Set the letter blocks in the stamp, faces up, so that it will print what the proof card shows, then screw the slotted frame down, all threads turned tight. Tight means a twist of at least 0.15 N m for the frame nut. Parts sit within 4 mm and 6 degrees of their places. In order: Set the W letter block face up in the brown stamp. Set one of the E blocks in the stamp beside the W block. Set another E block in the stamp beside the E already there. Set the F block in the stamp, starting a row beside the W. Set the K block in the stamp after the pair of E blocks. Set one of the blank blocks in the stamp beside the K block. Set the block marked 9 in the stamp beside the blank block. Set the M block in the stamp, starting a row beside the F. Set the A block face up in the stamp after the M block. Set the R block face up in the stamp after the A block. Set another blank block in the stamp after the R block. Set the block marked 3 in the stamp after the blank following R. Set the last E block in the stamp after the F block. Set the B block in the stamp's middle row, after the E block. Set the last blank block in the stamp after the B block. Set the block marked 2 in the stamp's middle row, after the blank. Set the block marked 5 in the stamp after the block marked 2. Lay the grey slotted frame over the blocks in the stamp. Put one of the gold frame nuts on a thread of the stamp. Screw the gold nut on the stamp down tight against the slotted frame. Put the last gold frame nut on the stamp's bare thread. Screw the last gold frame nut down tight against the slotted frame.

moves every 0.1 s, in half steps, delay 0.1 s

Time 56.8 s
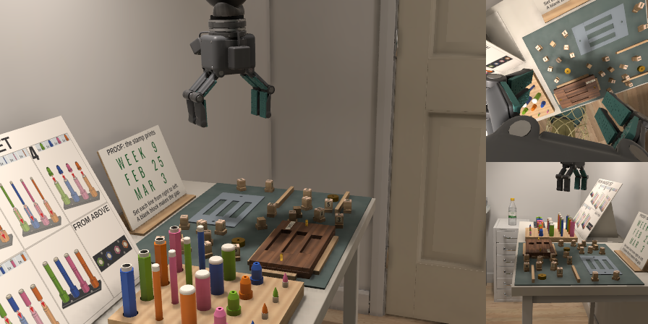C515 R497556507500600500587500550112e596437475

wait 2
R501500498500498500500
R503502499498494499500
R505504498499490497500
R506504496497488497500
R507506494497484497500
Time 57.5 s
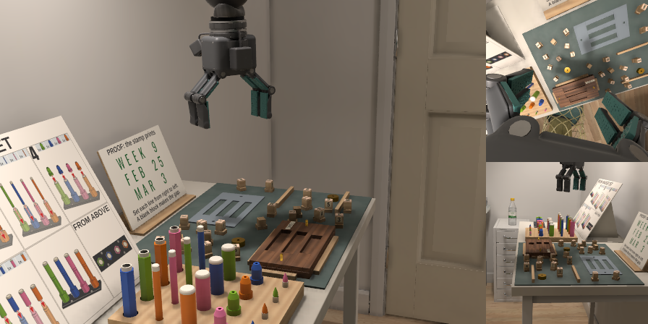C515 R498556506501600500584499554112e596437476

R508506495496480499500
R511508494494476498500
R513508494493472495500
R515510495493468495500
R514510492493466495500
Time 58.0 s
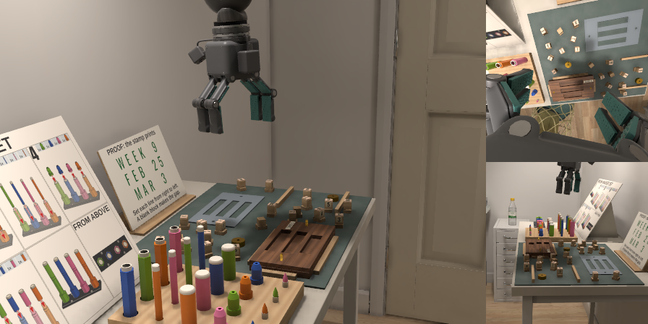C515 R501558505505600495570500572112e598439482

R516510491493464495500
R518510492491460496500
R519510495489456496500
R521510495488454498500
R523510496488452498500
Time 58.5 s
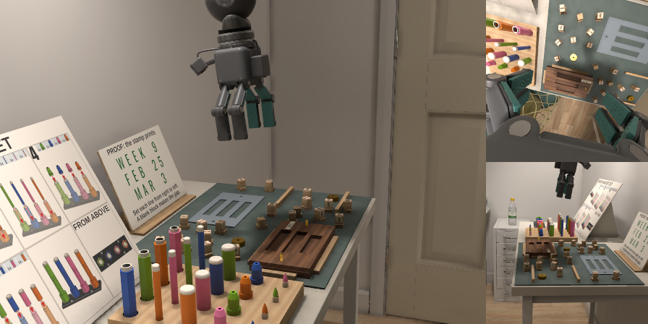C515 R506561503511599490537505593112e601443491

R523510496488450498500
R522510498485448499500
R523510500485446499500
R526508504485446501500
R526508504485444501500
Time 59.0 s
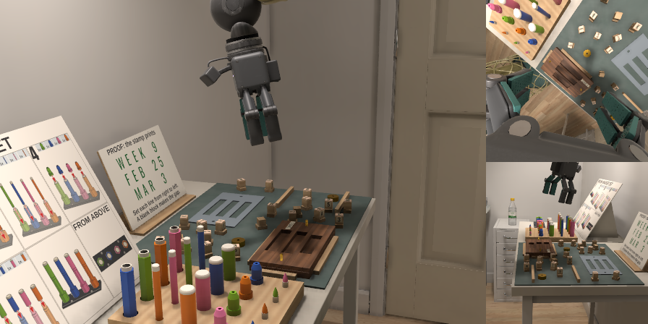C515 R512564503519597485489517598112e606450503

R526508504484442502500
R527508508482442502500
R528506511482442502500e526538549
R529506513481440504500e530542550
R530506516483440504500e529540548
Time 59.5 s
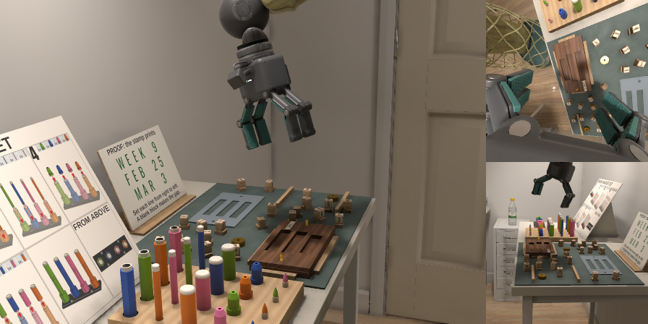C515 R520566505526595482439530573112e613459516

R530506518483442504500e530540544
R529506520481442505500e528542543
R530508522481442505500e531544542
R529506524483444506500e530542539
R529506524483444506500e531544538
